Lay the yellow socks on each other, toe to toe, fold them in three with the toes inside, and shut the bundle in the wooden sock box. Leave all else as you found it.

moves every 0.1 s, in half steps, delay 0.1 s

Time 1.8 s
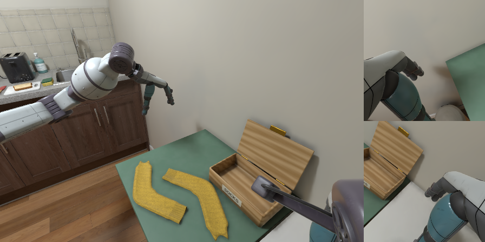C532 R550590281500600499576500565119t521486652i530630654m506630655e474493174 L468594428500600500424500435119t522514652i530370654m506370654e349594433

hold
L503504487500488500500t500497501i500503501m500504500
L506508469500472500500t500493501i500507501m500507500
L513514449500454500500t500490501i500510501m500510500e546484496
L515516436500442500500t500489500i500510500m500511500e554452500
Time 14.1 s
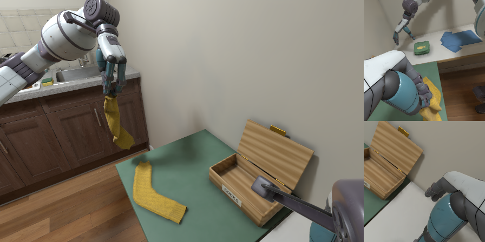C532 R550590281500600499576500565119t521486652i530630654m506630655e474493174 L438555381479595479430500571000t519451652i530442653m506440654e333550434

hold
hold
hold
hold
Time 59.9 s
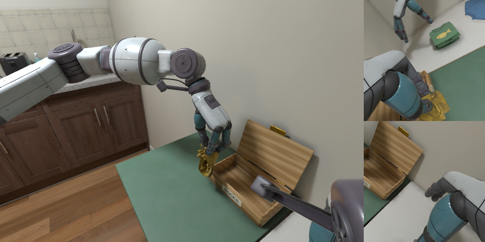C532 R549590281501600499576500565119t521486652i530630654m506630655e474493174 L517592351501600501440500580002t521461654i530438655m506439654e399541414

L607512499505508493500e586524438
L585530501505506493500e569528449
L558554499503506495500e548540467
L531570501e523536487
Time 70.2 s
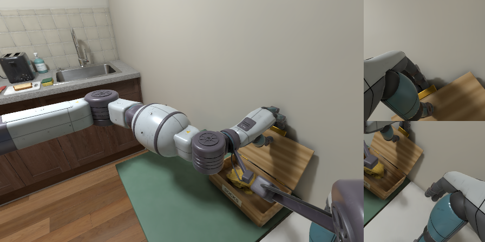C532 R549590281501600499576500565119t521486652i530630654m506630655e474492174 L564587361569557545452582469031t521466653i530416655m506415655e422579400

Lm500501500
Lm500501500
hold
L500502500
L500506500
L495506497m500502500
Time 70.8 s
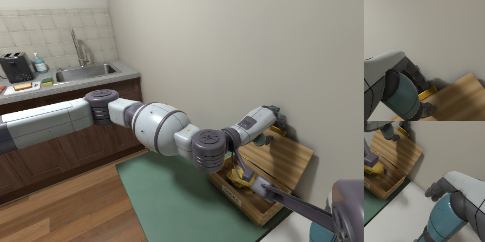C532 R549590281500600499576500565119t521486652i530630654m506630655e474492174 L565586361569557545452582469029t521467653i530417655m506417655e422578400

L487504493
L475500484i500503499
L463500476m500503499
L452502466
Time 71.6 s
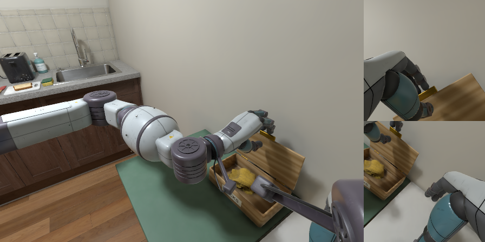C532 R549590281500600499576500565119t521486652i530630654m506630655e474492174 L551585353570555546454583470029t521467653i530418654m506418654e418580403

L451516468510500487500e492516506
L464510475508500488500i500499501m500499501
L482504487i500498501m499498501
hold
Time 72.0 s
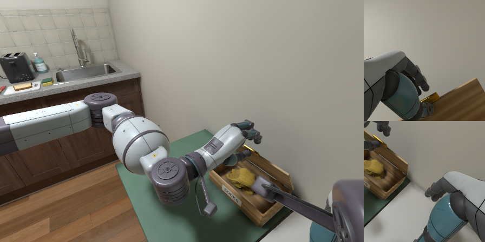C532 R550590281500600499576500565119t521486652i530630654m506630655e474493174 L541588346574546548461589475026t521467653i530420654m506420653e417584404

hold
hold
L491520492493500511500
L479542484486500521500e499514498
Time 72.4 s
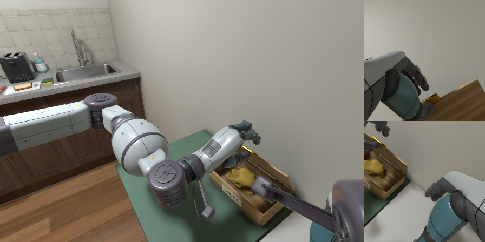C532 R550590281500600499576500565119t521486652i530630654m506630655e474492174 L540588346574546549461589475028t521467653i530418655m505418654e417584404

L468560477483500524500e497522497
L466566476488500520500e496526498
L468570479490500516500e496536495
L475566484491498515500e496536495
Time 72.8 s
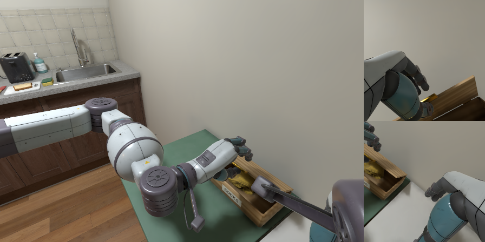C532 R549590281500600499576500565119t521486652i530630654m506630655e474492174 L534601341566561543449579467028t521467653i530418655m505418654e416588404

L484554490493498511500e498530494
L491544492e497522497
L495534497500500503500e497518497
L496528498t500499500e497512500
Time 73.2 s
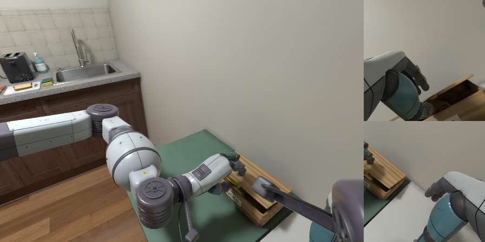C532 R550590281500600499576500565119t521486652i530630654m506630655e474492174 L531612339562566541445575463028t521467653i530418655m505418654e415595403

L499520498498500501500
L500516500
L500510500
L500508500
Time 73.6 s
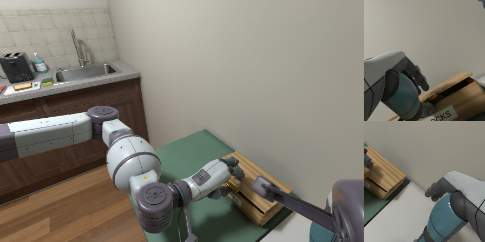C532 R550590281500600499576500565119t521486652i530630654m506630655e474493174 L530616339562567541444574463028t521466653i530418655m505418654e415597402

L500506500
L500506500
L500506500t500499499
L500508500
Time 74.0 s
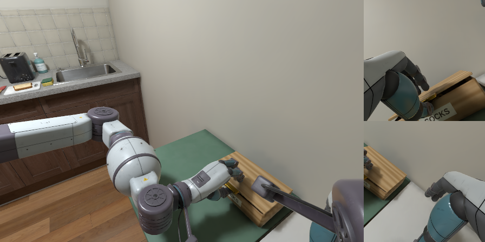C532 R550590281500600499576500565119t521486652i530630654m506630655e474493174 L530617339562567541444574463028t521466653i530418655m505418654e415598402

L500508500
L500508500
L500506500
L500506500t499500500
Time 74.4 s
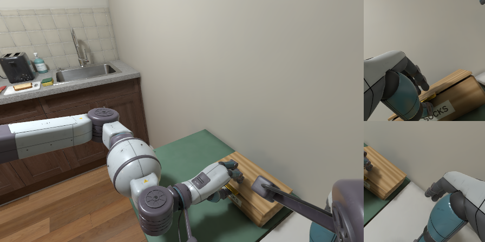C532 R550590281500600499576500565119t521486652i530630654m506630655e474493174 L530619339562567541444574463027t522466653i530418655m505418654e415599402

hold
Lt499501501
hold
Lt500500501
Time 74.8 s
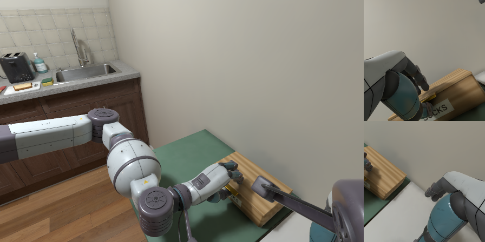C532 R550590281500600499576500565119t521486652i530630654m506630655e474493174 L530619339562567541444574463028t521467653i530418655m505418654e414600402

hold
L493500495t501502500i500496500m500496501
L480500488500502500500t501507499i500493500m500493500e497496503
L469490481500502503500t500510499i500490500m500490500e498492504
L465472479496500508500t500511500i500489500m500489500e501484504
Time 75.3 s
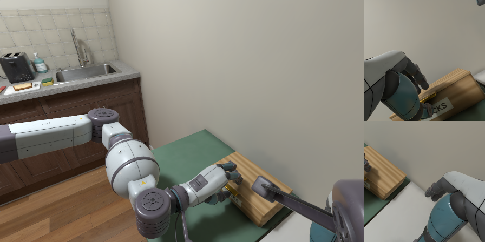C532 R550590281500600499576500565119t521486652i530630654m506630655e474492174 L528619337562567540444574463037t522471653i530413655m505413654e414600402

L467450478488500517500t500511500i500489500m500489500e507476502
L468424479483500527500t500511500i500489500m500489500e511462501
L467408478481500531500t500508500e516454500
L467402478479500532500e522450492
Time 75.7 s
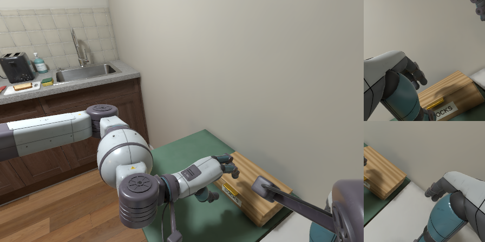C532 R550590281500600499576500565119t521486652i530630654m506630655e474492174 L521608333552578534435563458064t521484653i530400655m505400654e415595403

L470414478480500529500e524458486
L477432485485500523500e520454489
L485458491491500515500e512456496
L495480497
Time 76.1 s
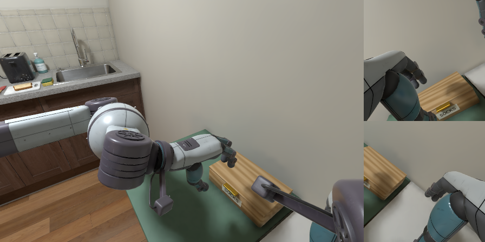C532 R550590281500600499576500565119t521486652i530630654m506630655e474492174 L514593329537590524425544452069t521487653i530397655m505397654e419586402

hold
hold
L500500500
hold
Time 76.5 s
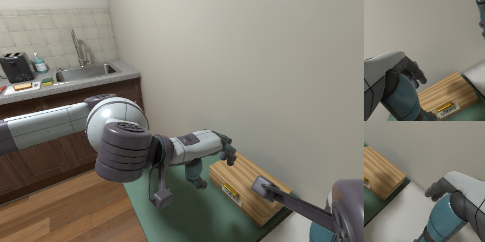C532 R550590281500600499576500565119t521486652i530630654m506630655e474492174 L514592328536590523424543451069t521487653i530397655m505397654e420582402

hold
hold
hold
hold
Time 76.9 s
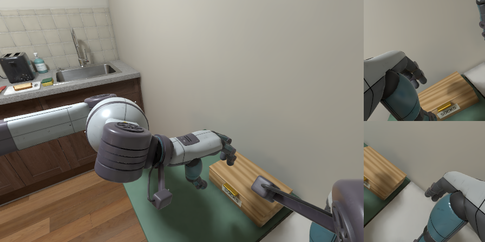C532 R550590281500600499576500565119t521486652i530630654m506630655e474492174 L514592328536590523424543451069t521487653i530397655m505397654e420582401

hold
hold
hold
hold
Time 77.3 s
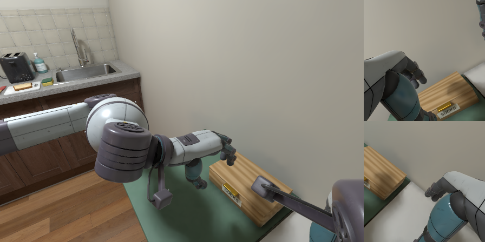C532 R550590281500600499576500565119t521486652i530630654m506630655e474492174 L514592328536590523424543451069t521487653i530397655m505397654e420582401

done
